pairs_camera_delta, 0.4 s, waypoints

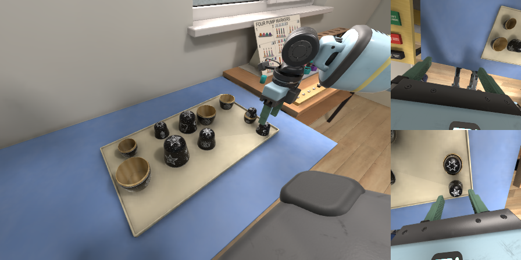R 239 -45 499, 0 70 71, 78 -44 44, 58. L -327 45 57, 0 71 71, 83 -39 39, 110. Base. Head -34 45. Camera 397, 0 -71 -71

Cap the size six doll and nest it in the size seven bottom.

R: position x=+0 y=+41 z=+39 rotation rx=-0.2 ry=+0.0 rz=+0.0
